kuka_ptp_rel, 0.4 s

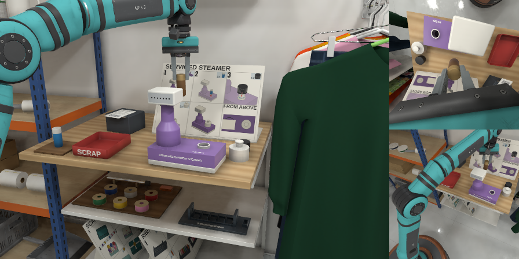R joints -4 18 65 0 96 -42, 833 51 267, -1 -1 -100, -72 70 0, 28. Camera 30 -729 443, 71 64 -30, 67 -75 -1

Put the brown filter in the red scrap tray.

PTP_REL {A1 -6.17, A2 -3.62, A3 9.21, A4 0.00, A5 -5.58, A6 6.16}
GRIP(0.0)
